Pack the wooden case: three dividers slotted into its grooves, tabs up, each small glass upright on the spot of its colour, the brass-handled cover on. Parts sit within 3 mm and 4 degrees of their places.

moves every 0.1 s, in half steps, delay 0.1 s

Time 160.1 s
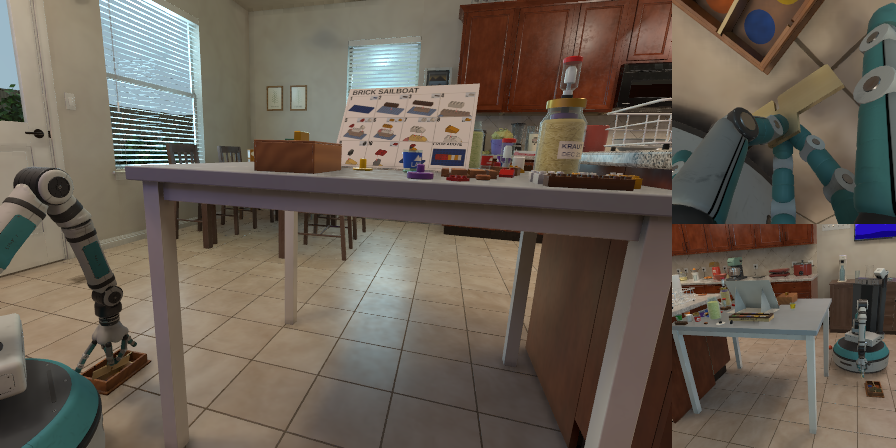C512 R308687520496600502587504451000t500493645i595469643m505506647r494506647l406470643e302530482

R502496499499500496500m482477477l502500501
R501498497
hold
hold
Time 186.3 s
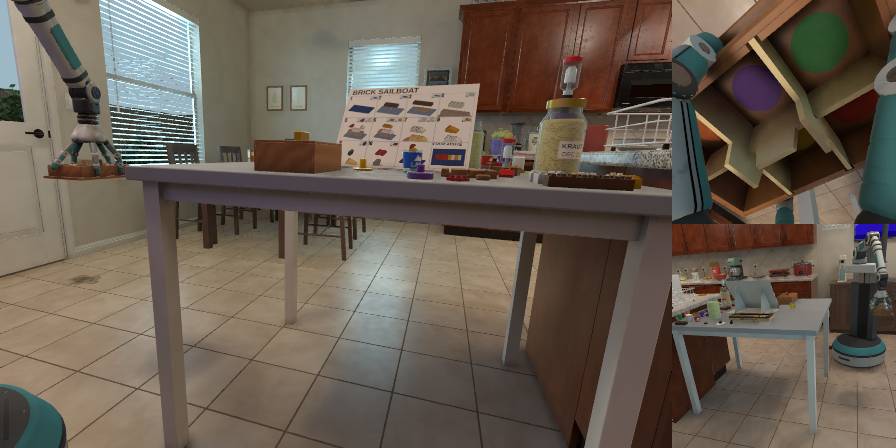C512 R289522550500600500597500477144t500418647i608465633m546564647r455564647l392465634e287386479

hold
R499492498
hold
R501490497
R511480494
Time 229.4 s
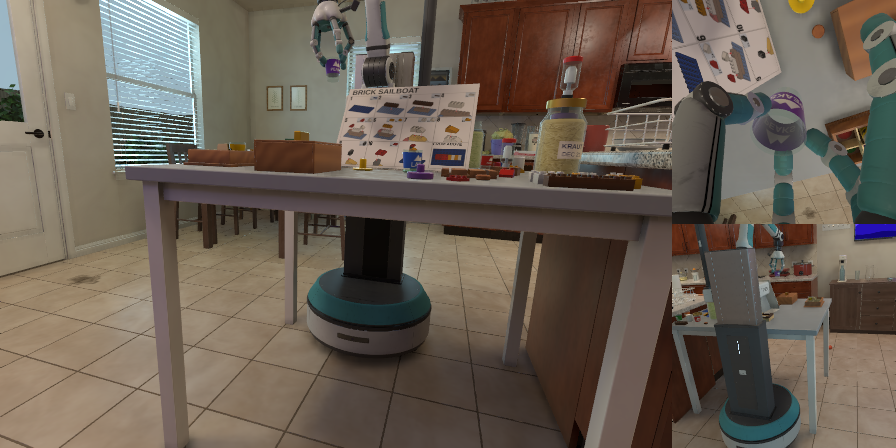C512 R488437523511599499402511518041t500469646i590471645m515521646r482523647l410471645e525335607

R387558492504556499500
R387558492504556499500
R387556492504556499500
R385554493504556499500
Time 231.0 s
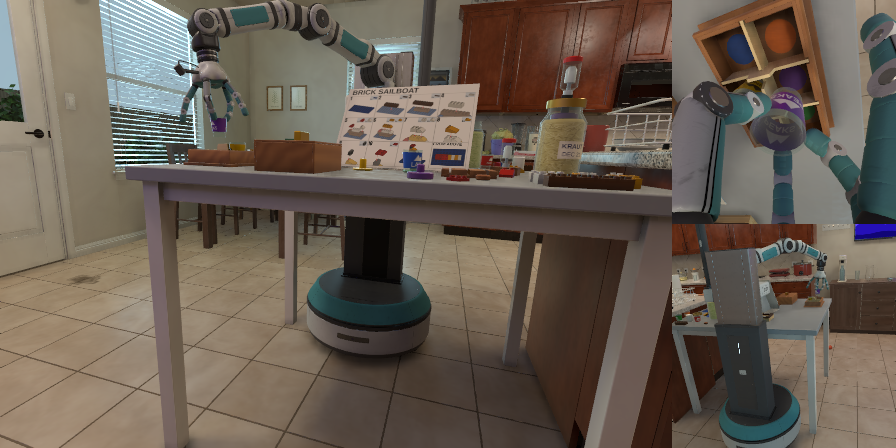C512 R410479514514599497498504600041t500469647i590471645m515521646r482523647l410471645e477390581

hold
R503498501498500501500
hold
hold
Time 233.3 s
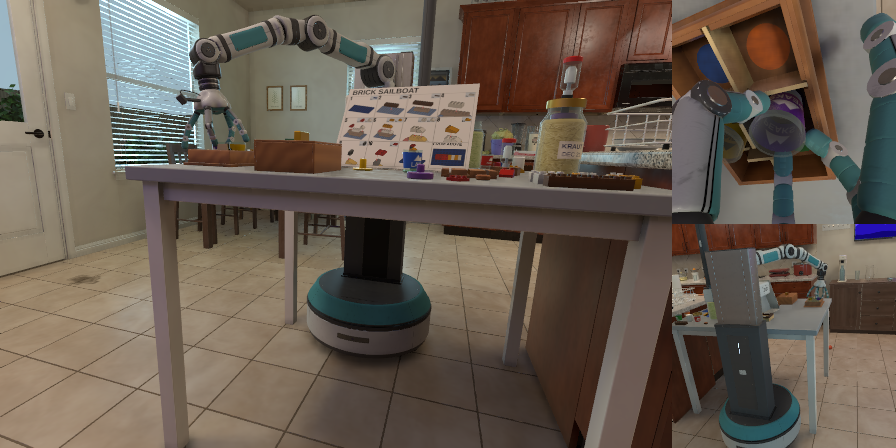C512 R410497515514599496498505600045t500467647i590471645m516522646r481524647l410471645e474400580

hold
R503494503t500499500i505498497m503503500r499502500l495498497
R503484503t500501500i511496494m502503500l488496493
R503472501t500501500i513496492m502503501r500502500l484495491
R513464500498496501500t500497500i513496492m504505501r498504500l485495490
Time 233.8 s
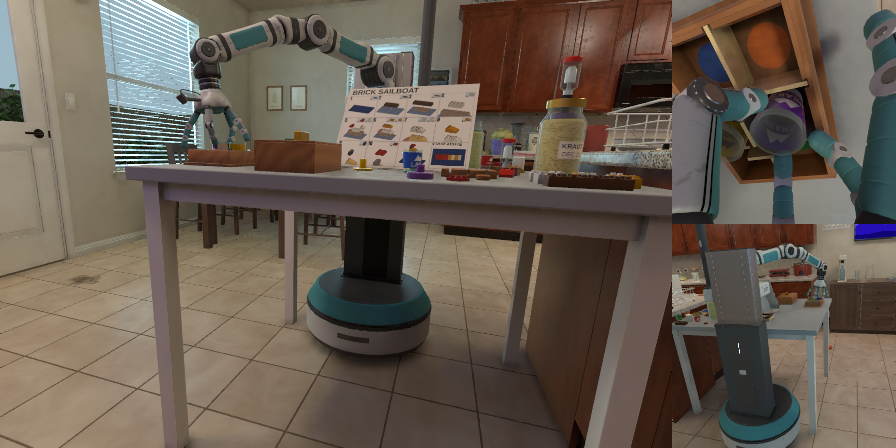C512 R410496515514599496498505600050t500465647i594469643m519525646r480526647l406469643e475398580

R532462499498488501500t500496500i511497492l489496491
R562464495496476501500i509497493l495499496
R592466490494464502500i507498494l496499496
R613468489493454505500
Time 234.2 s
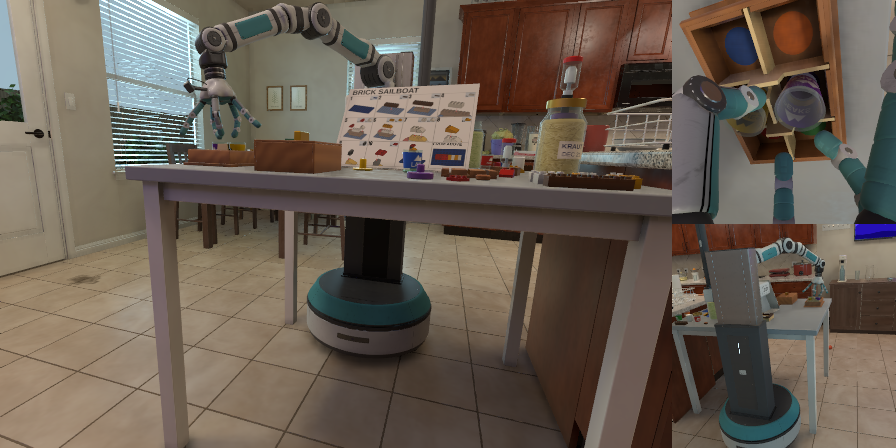C512 R417489514514599495488507599059t500462647i608465633m522530647r478530647l393465635e479387580

R622472490493450505500l496499496
R626476489494448502500l498499498
R626478489494446502500l497499497
R626478489492446503500
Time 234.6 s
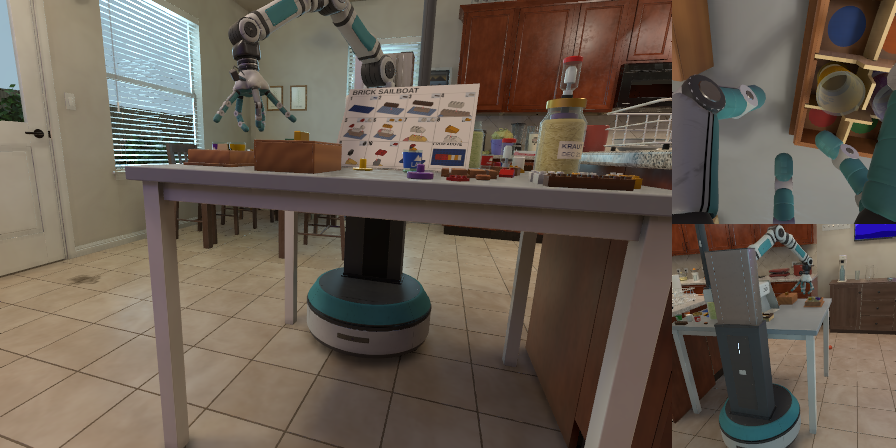C512 R446483511512599495449511585060t500462647i612464630m523530647r478530647l393465635e496364580

R626478489493448505500
R625478487493446505500
R625480487493446505500
R625480487493446505500
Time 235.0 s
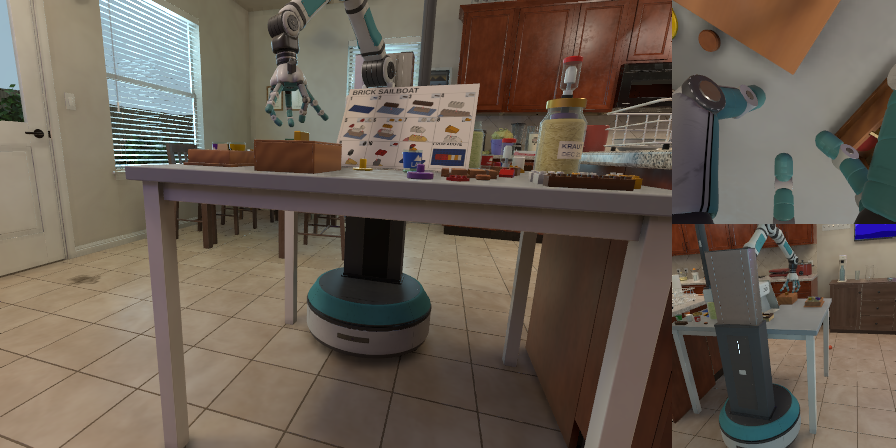C512 R473478508510599494418512557060t500462647i612464630m523530647r478530647l394466636e510354582

R624478485493446505500
R622476484493446505500
R622474484495446504500
R622474484495446504500
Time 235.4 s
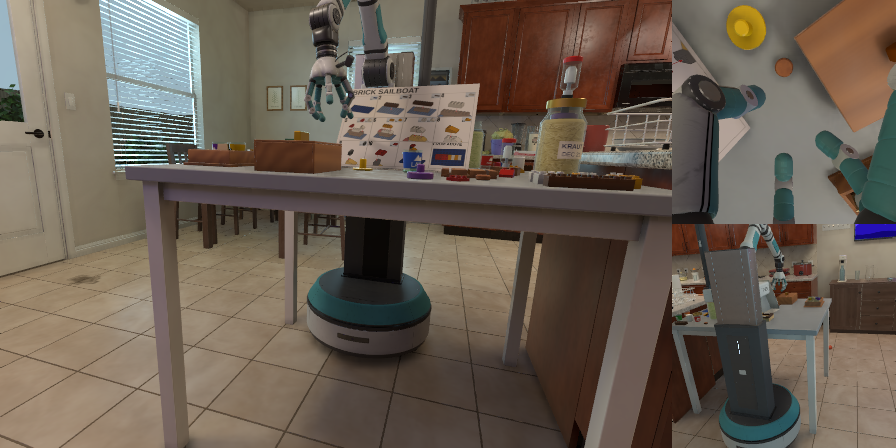C512 R497474505508599494403510524060t500462647i612464630m523530647r478530647l394466636e520348583

R621474482493448505500
R622474484496448506500
R622472484496448506500
R620472484496450506500
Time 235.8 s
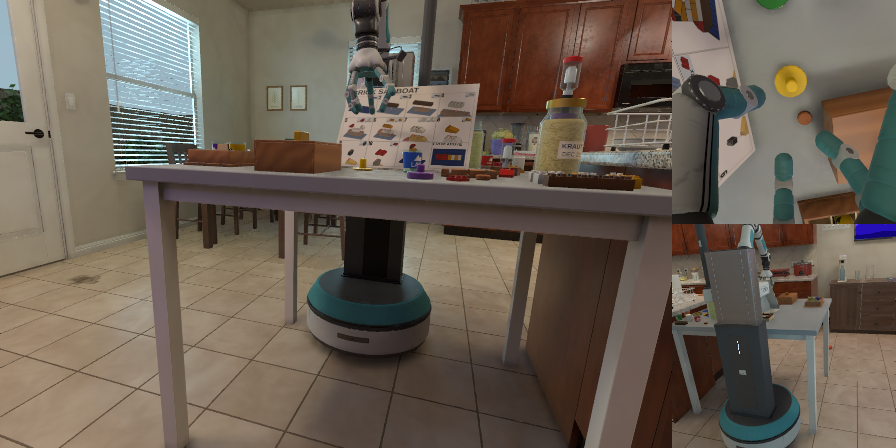C512 R524469501506600493402505483060t500462647i612464630m523530647r478530647l394466636e533345585

R621472488495450504500
R622472490496450506500
R621472493496450506500
R621470493498450505500
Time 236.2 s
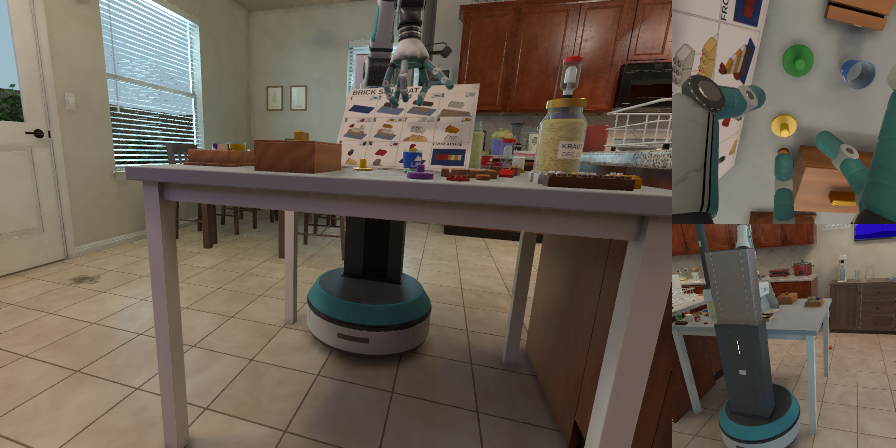C512 R551463497504600492415499447060t500462647i612464630m523530647r478530647l394466636e544343586

R621468493498450505500
R621466493496448508500
R619464493496446508500
R619462493498444507500
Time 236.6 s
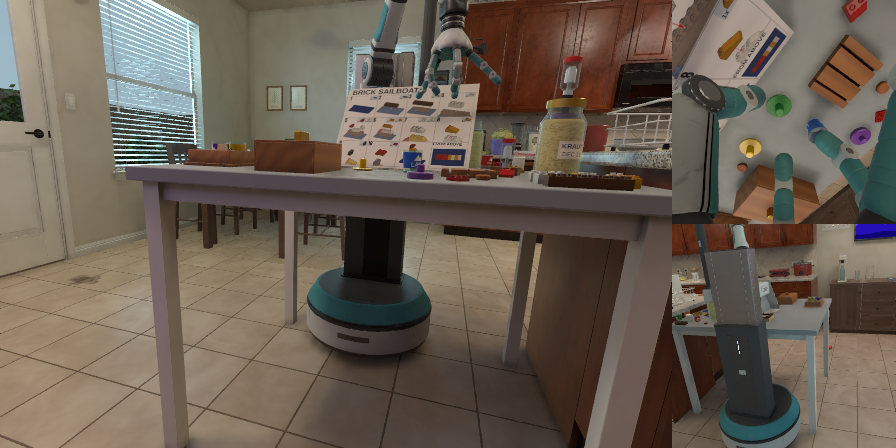C512 R578457495501600491442494419060t500462647i612464630m523530647r478530647l394466636e554344587

R619464493498442507500
R620466497498438507500
R620468503498436507500
R621476512499436509500
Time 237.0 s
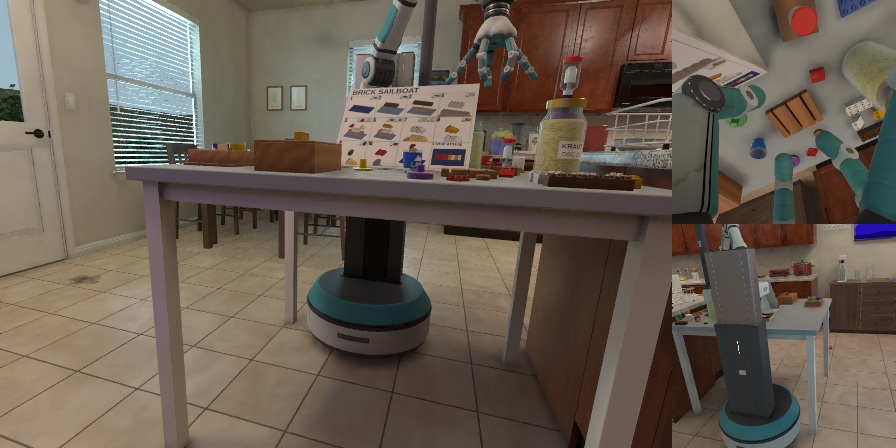C512 R608449493499599490490490401060t500462647i612464630m523530647r478530647l394466636e567349585

R619490523499436509500
R607516544501440508500
R595538563501446508500
R578554576500454506500
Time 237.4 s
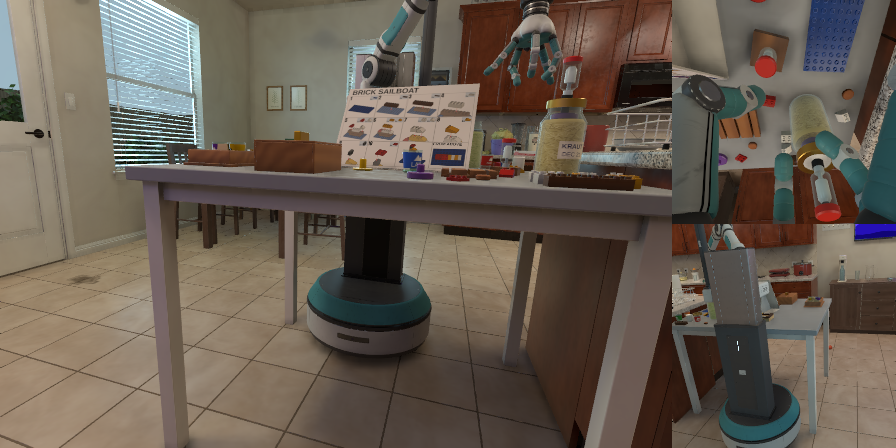C512 R631448498497599489532491406060t500462647i612464630m523530647r478530647l394466636e576354585

R566564583499462504500
R560568585499466504500
R561568586502466506500
R565566585502464506500
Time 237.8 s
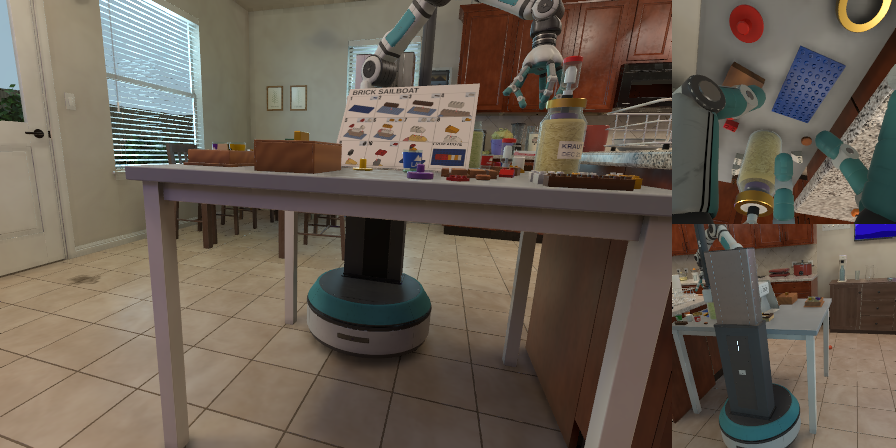C512 R648464517495599488562494422060t500462647i612464630m523530647r478530647l394466636e588357590

R570562583502462506500
R578556580502458506500
R585552578502454506500
R587550575502452506500
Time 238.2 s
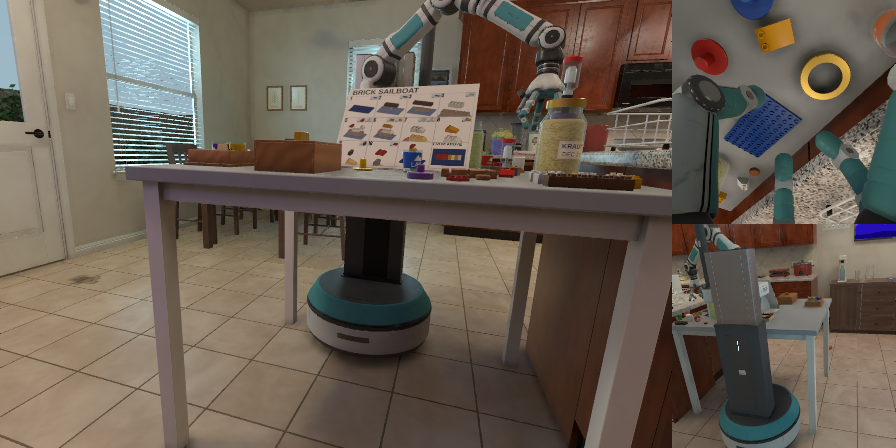C512 R665478535493599488583499445060t500462647i612464630m523530647r478530647l394466636e599364595

R582546575502452506500
R569540567503458503500
R554534555503466503500
R535524538503476501500
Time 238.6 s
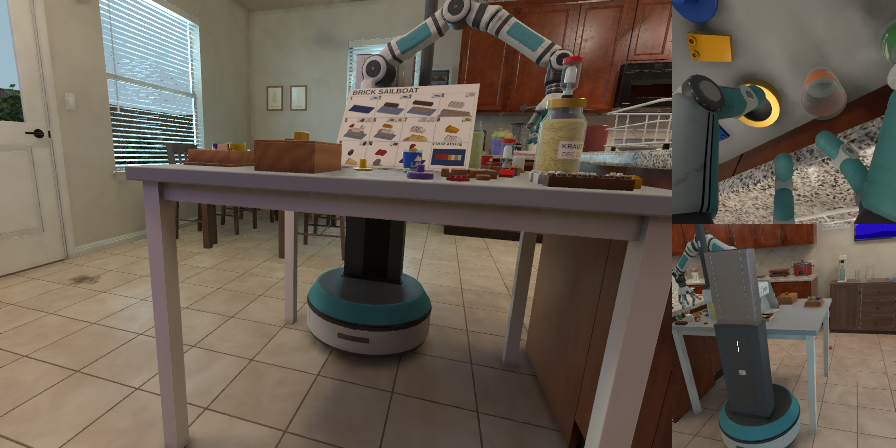C512 R680487549493599488596503472060t500462647i612464630m523530647r478530647l394466636e608372599

R521514524500486500500
R509506512
hold
hold
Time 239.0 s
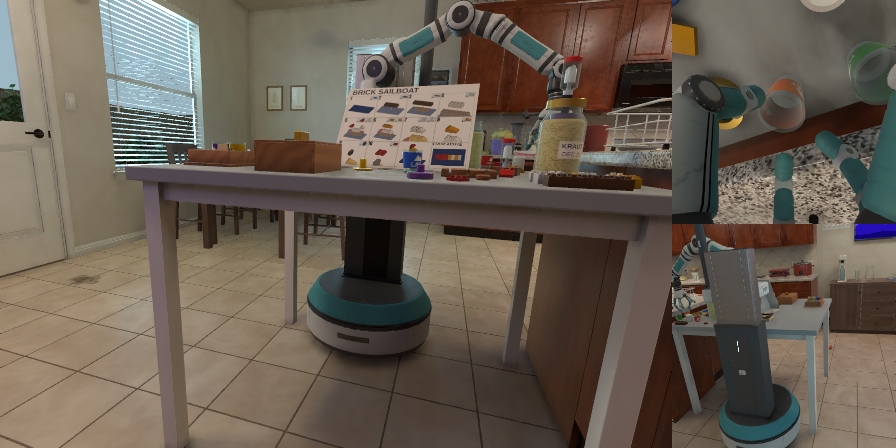C512 R686491555494599487599504484060t500462647i612464630m523530647r478530647l394466636e611376601

hold
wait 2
R494498500
hold
R496498499
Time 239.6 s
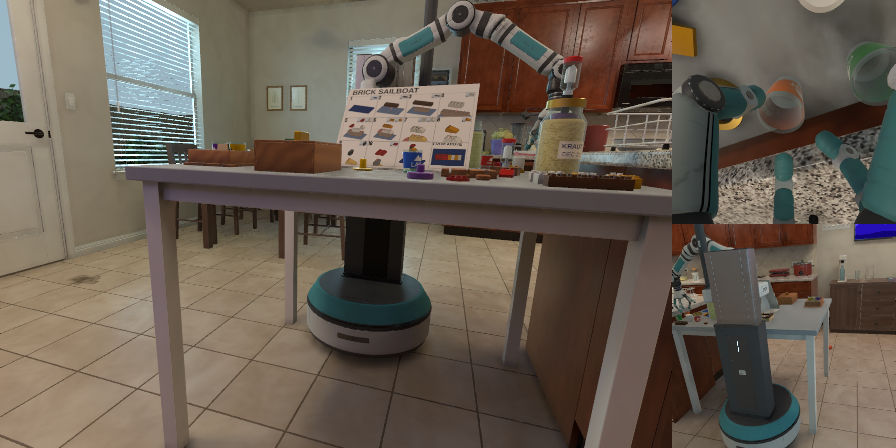C512 R686491554494599487599504484060t500462647i612464630m523530647r478530647l394466636e611375601

hold
hold
R498510501
R496520499t500502500m498498500r502498500l493498493
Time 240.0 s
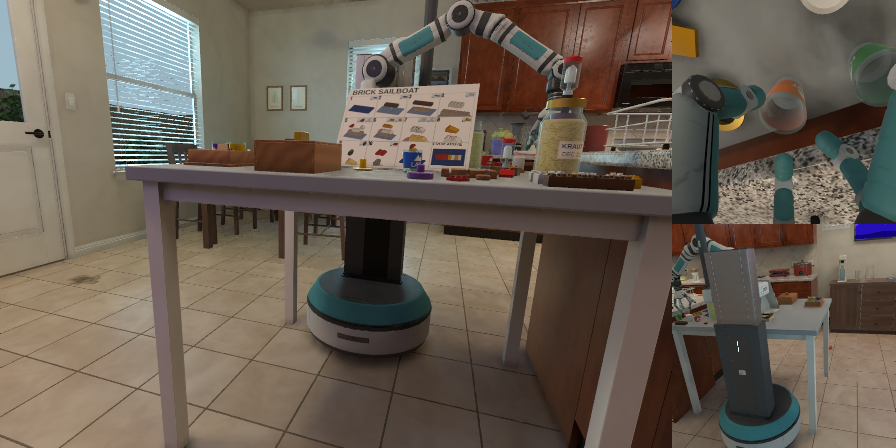C512 R686491554494599487599504484060t500462647i612464630m523530647r478530647l394466636e611375601

R496526499t500505500m496495500r504495500
R498524501t500505500
R498518501t500505500m496495500r504495500
R498512501502498499500t500505500m496495500r504495500
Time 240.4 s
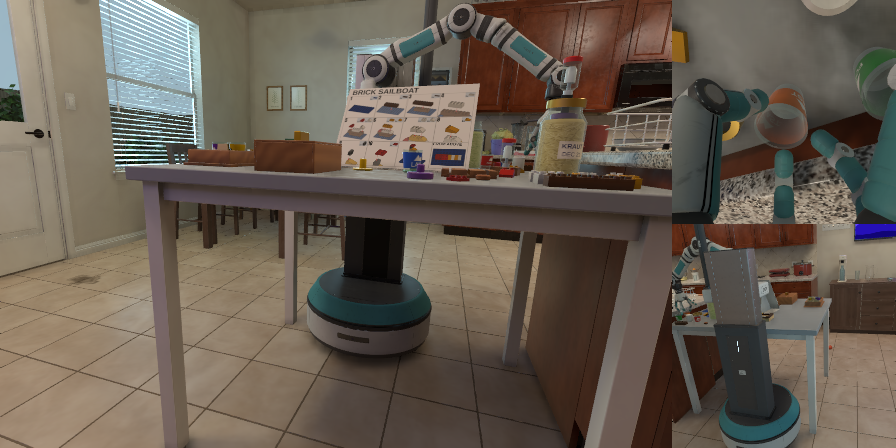C512 R686497554494599488599504484050t500467647i612464630m519526647r481526647l392465634e612378600

R498506501t500505500m496495500r504495500
R498502501500500500500t500501500m496495500r501499500
Rm496495499r500500499
Rt500504498m498497498r503496498
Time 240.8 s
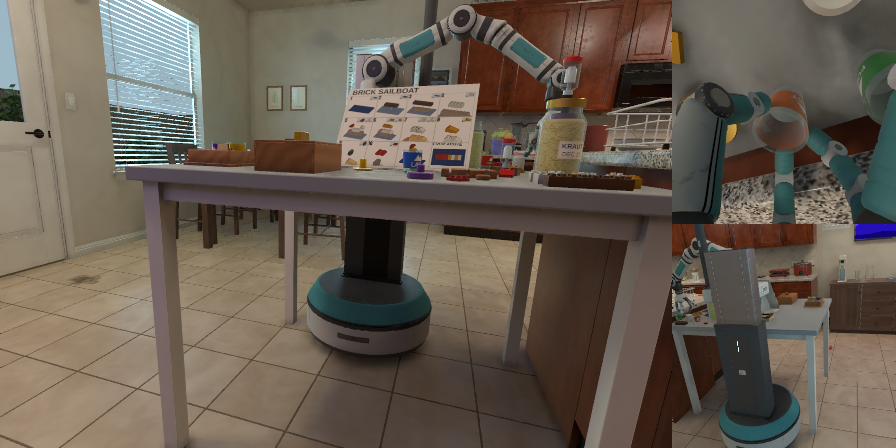C512 R686498554494599488599504485043t500469647i612464630m516522648r483524648l392465633e613380600

Rt500508497i497501503m497496497r505493497l498499498
Rt500510496i494502505m497496497r506492497l502500501
Rm496495497l504501503
Rt500510496i494502505m496494497r505492496l505502504
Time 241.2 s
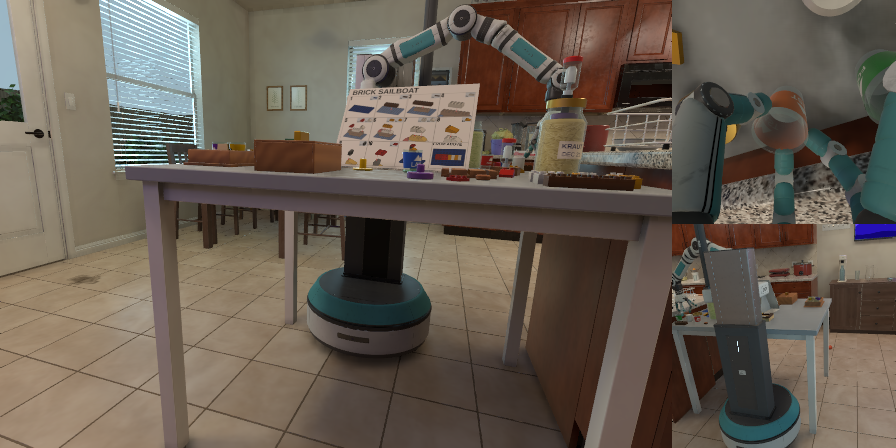C512 R686498554494599488599504484041t500470647i609465633m515521647r483523647l394466636e613380600

R498494501t500510496i494502505l503501502
R498480501i494502505
R494458500i494502504l500500499
R482428498i494502504
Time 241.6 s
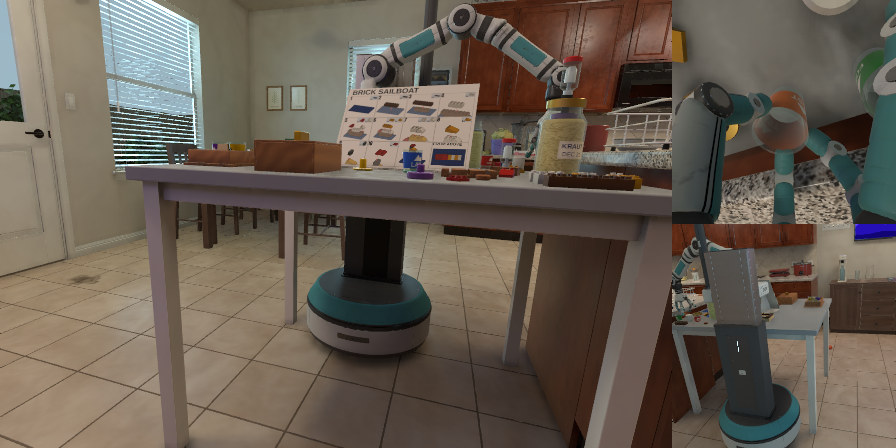C512 R685494554494599488599504484040t500470647i601467639m515521647r483523647l403468642e612377600

R468402493i494502504l497499498
R450390484500502500500i493502504
R434392481
R424398478500502500500
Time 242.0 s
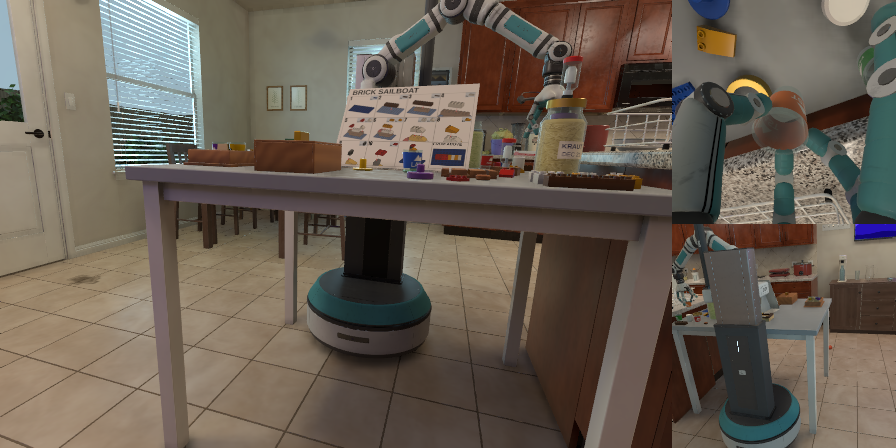C512 R677475551494599488599504484040t500470647i595469643m515521647r483523647l402468642e604365602

R417402477500504500500i497501501r505491497
R415406476
R413408476501502502500i497501501l499500499
R411410477
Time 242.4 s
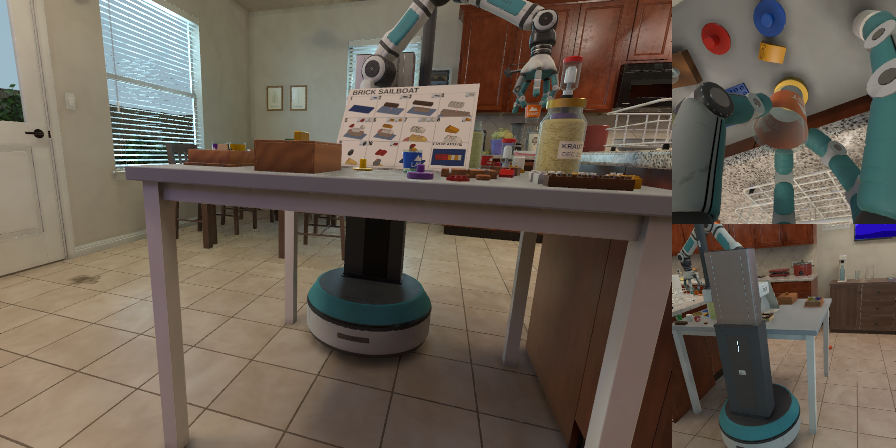C512 R657452545494599488598503482040t500470647i590470644m515521647r483523647l402468641e584346606

R409410478
R409410478
R407412478
R405414479501500502500
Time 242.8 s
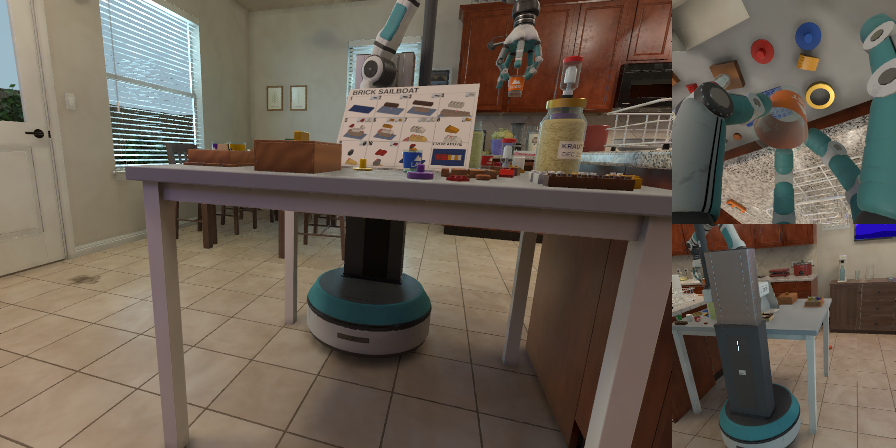C512 R640435541494599488598504482040t500470647i590471645m515521647r483523647l405469643e572338610

R403418480
R397426480501500504500
R391438480
R384454478
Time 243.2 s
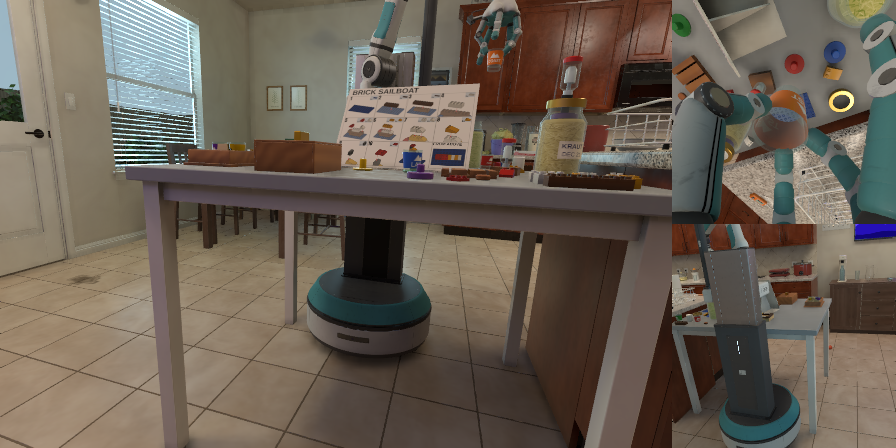C512 R618419536493599489598505482040t500470647i589471645m515521647r483523647l405469643e558332617

R379468478
R375482477501502502500
R375492477501504502500
R375500477501506502500
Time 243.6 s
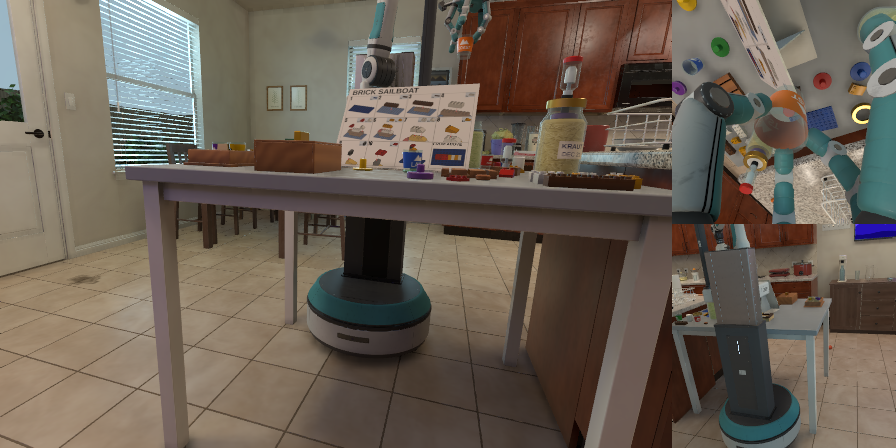C512 R592413531493599490598505481040t500470647i589471645m515521647r483523647l405469643e548329624

R375506477499508503500
R373512478499510503500
R374512480498512501500
R374514480498514501500
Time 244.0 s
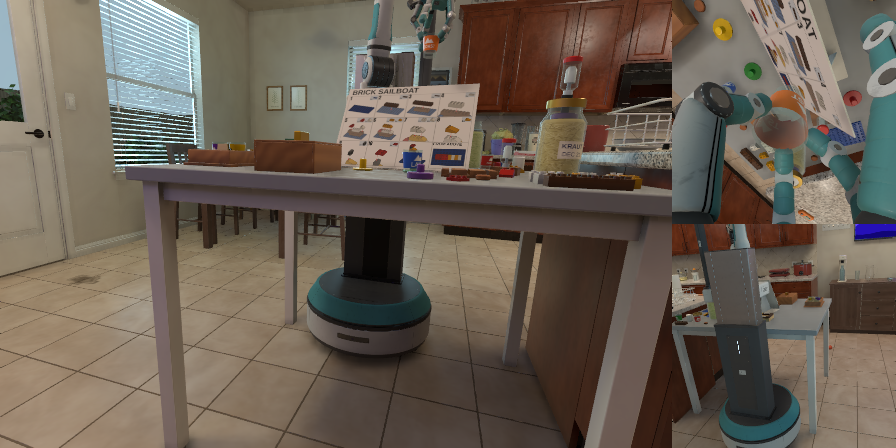C512 R565415526492599490597505475040t500470647i589471645m515521647r483523647l405469643e543329628

R374518480501514502500
R374522480501514502500
R374524480498514501500
R374526482498512501500
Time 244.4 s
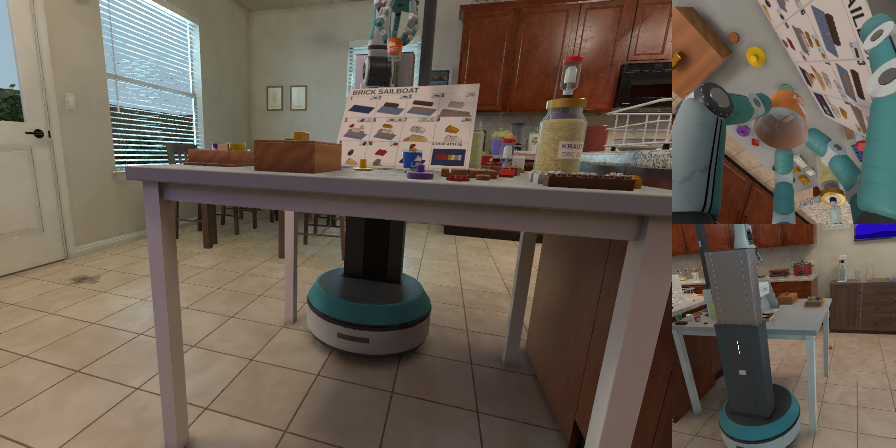C512 R537419522492599491594505465040t500470647i589471645m515521647r483523647l405469643e541329626

R377530483499510503500
R377534483499510503500
R377536483499510503500
R377536483499508503500
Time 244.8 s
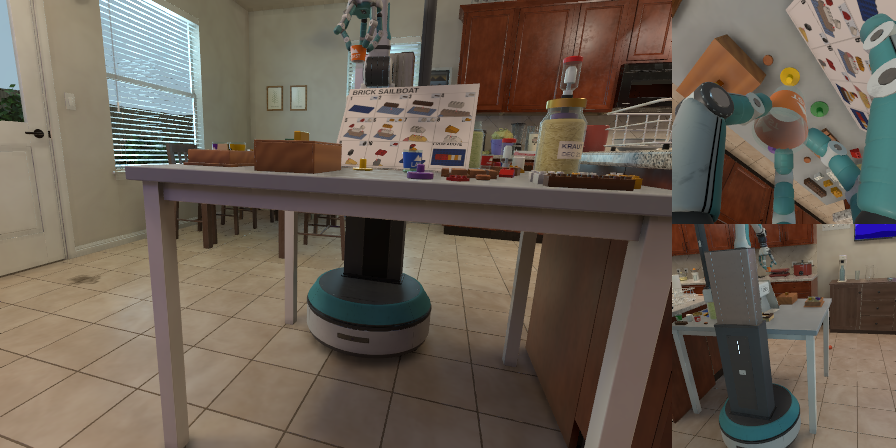C512 R511426518491599491591505458040t500470647i589471645m515521647r483523647l405469643e537330618

R379538482499508503500
R378538480498508501500
R378538480500508500500
R378540480499508503500
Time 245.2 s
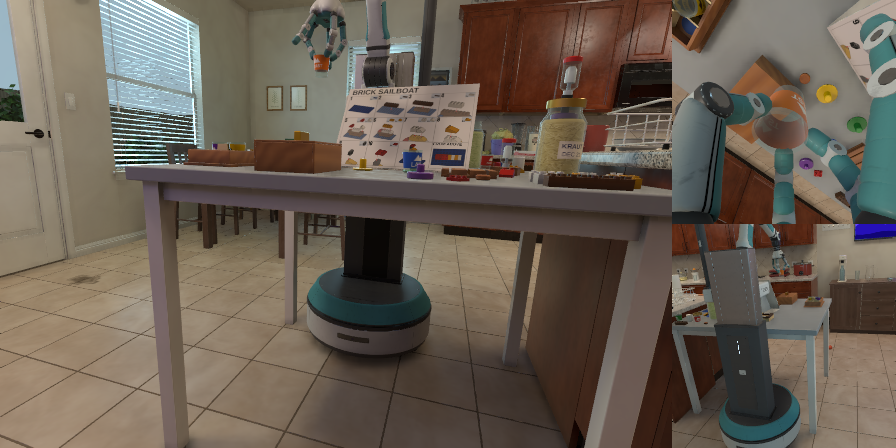C512 R481435513491599492588505452040t500470647i589471645m515521647r483523647l405469643e526335604

R381542481499508503500r505490495
R382546481499508503500
R384552480498508501500
R388560479498506501500
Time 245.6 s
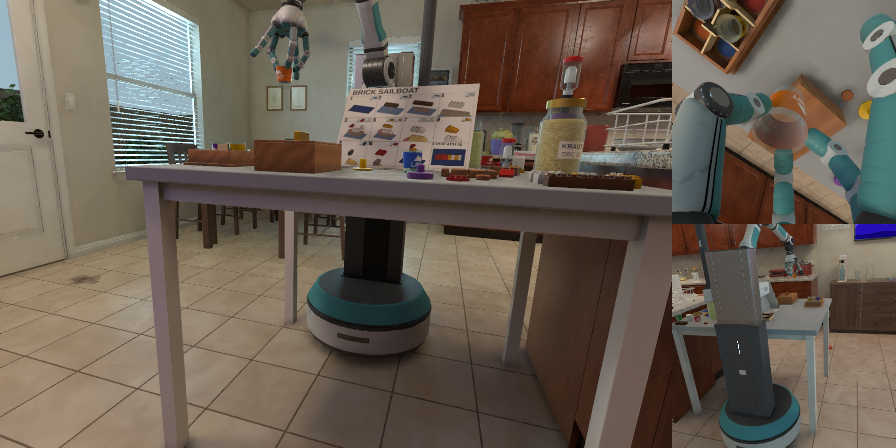C512 R458444509490599493585505448040t500470647i589471645m515521646r483522647l405469643e516342596

R393566479499506503500
R397572480499506503500
R400576481498506501500
R400578481498506501500
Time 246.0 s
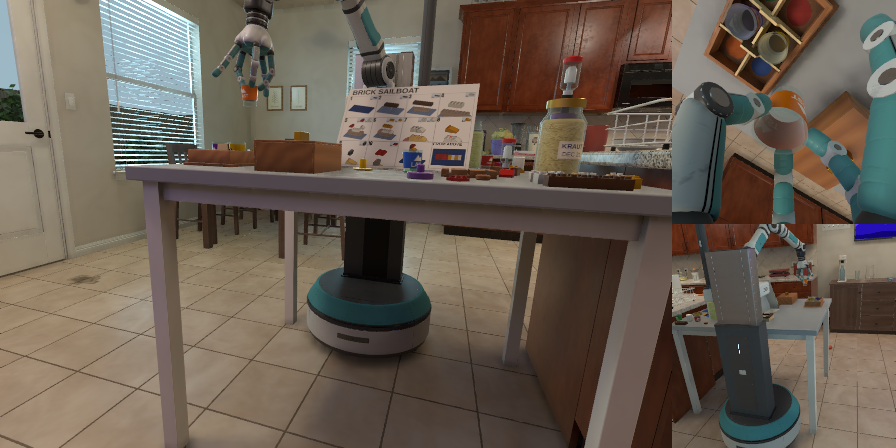C512 R435458505490599493583505444040t500470647i589471645m515521646r483522647l405469643e502356585

R402578482499506503500
R411570483
R423560487498504501500
R444542493
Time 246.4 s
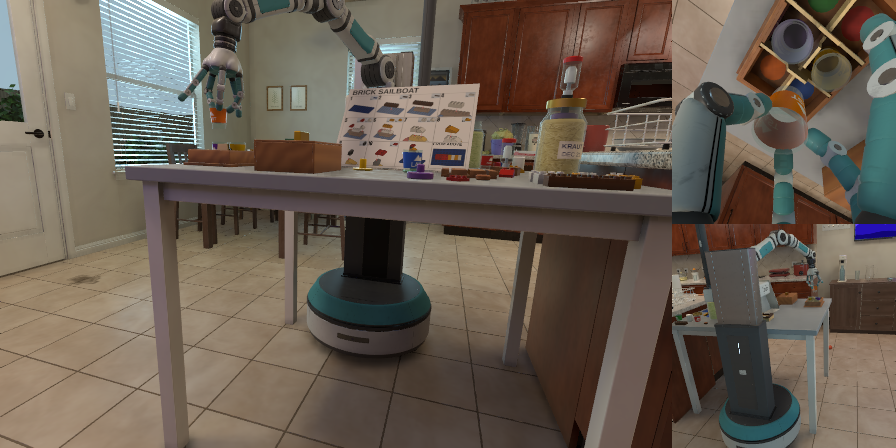C512 R412476501490599493580504441040t500470647i589471645m515521646r483522647l405469643e485382577

R468524494
R486506497
R498500501
R503498501
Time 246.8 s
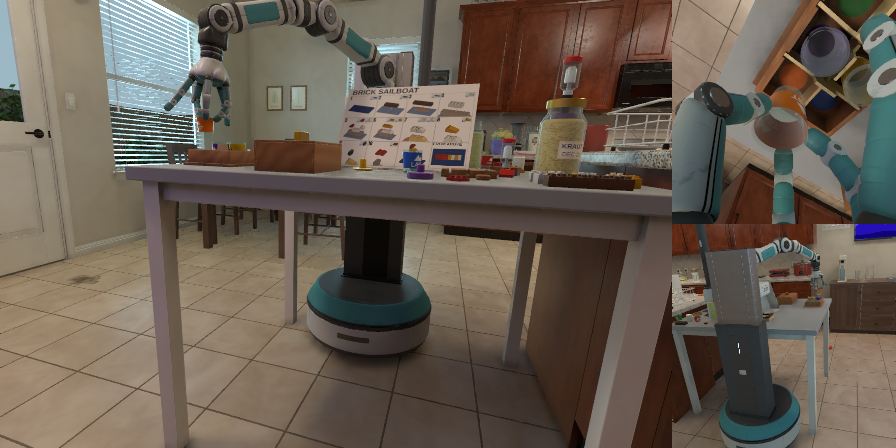C512 R407479500489599493580504440040t500470647i589471645m515521646r483522647l405469643e482388576

hold
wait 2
R505496502
R507496502
hold
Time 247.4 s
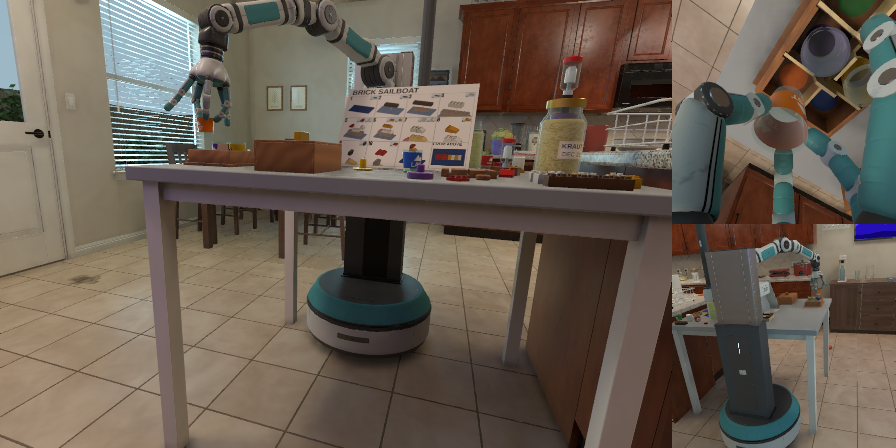C512 R408479500489599493580504440040t500470647i589471645m515521646r483522647l405469643e483388576

hold
hold
R499508504498494501500
R499518504498488501500
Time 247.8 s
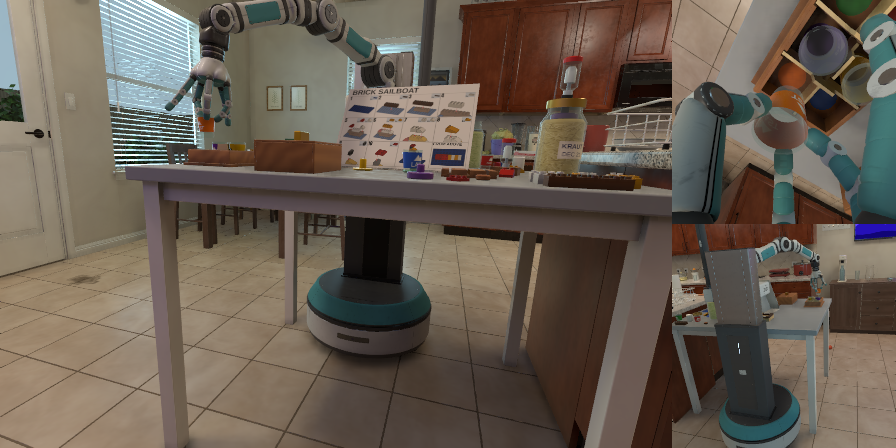C512 R408479500489599492580504441040t500470647i589471645m515521646r483522647l405469643e483388576

R499524504498480501500
R499530504501476502500
R501540504501482502500
R503546501
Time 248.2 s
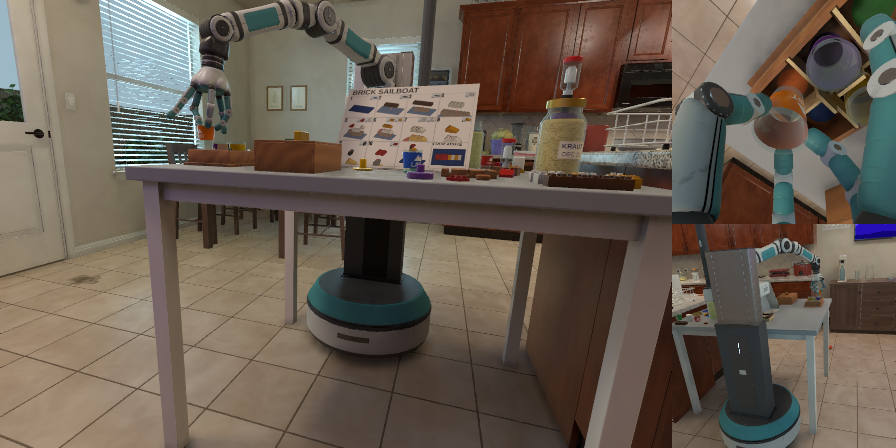C512 R408486500490599490588505453040t500470647i589471645m515521646r483522647l405469643e482389576

R503542501
R501536502t500508497m498496498r504493497l496499498
R501524502t500503499m499499499r501498499l499500499
R501514502t500499500m500501500r500501500l501500500
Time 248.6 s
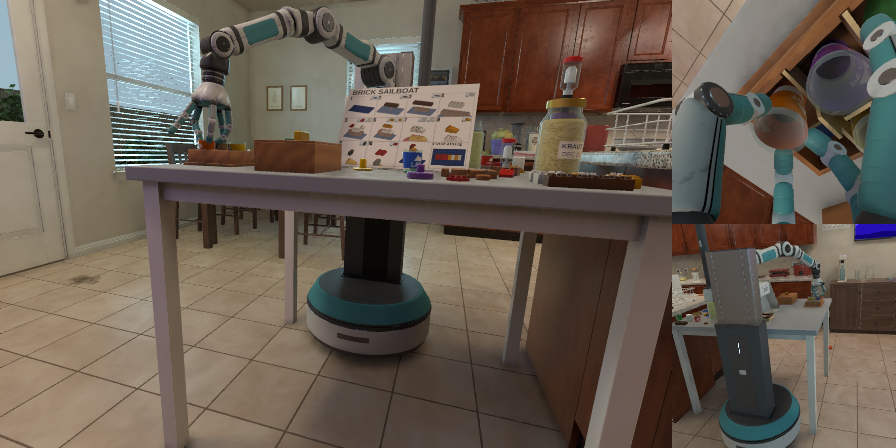C512 R408495500490599490589505455040t500470647i589471645m515521646r483523647l404469643e481395575

R503506501l501500501
Rt500499500m501501500r499500500l503501502
Rt500499500r499501500
Rt500497500i504499498m503503500r497503500l498499499
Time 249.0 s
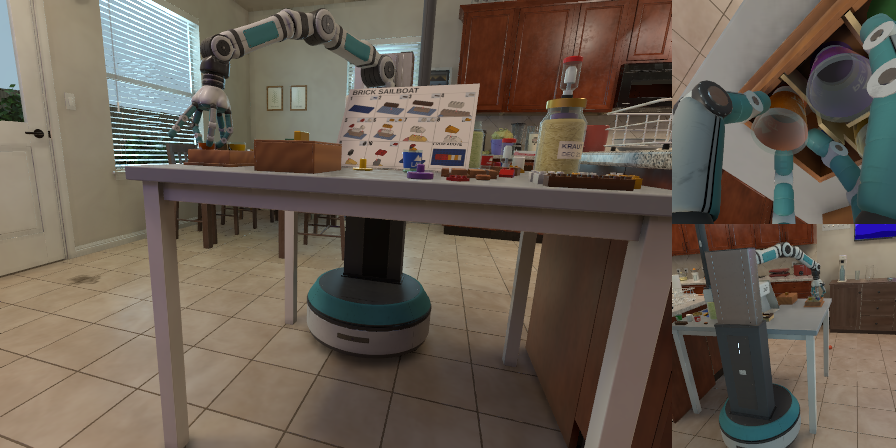C512 R408497500490599490589505454044t500468647i589471645m516522646r482524647l406470644e480396574

Rt500496500m503504500r497504500l496499498
Rt500497500i505498497l494498496
Rt500500499i505498497m502503500l495498497
Rt500502500
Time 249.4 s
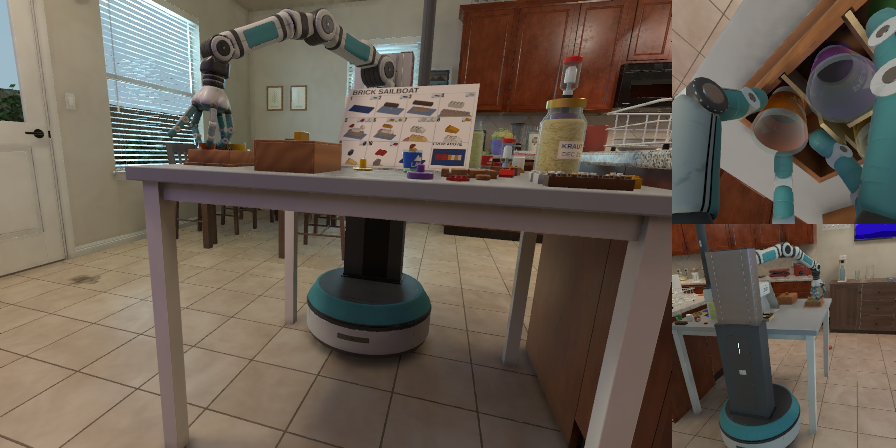C512 R408497500490599490589505454052t500465647i594469642m519526646r479528647l403469642e480396574

R501496502
R501486502t500501500
R503474503t500499500i505498497m501502500r500501499l496499497
R513460500t500496500i509497495m503504500r498503499l492498494
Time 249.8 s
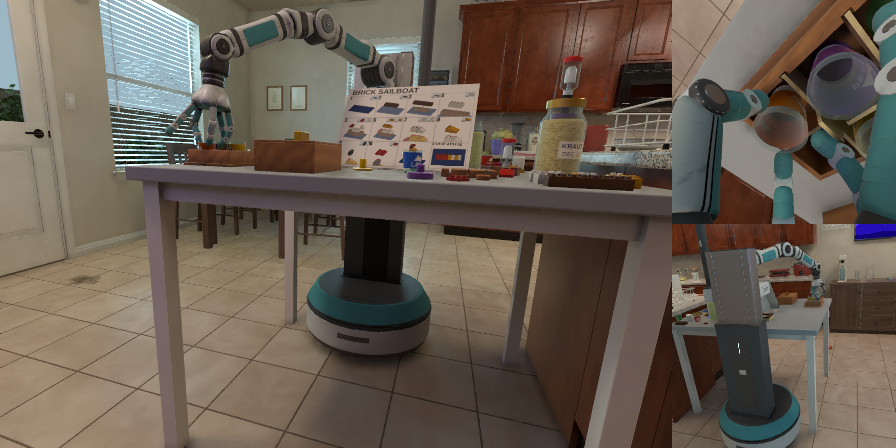C512 R408495500490599490589505454052t500466647i596468641m520527646r479528647l399467639e480396574

R526454495i510497493l492497493
R553452487i510497492l493498494
R581458482500502500500r500501500l496499496
R606464475500504500500i508498493
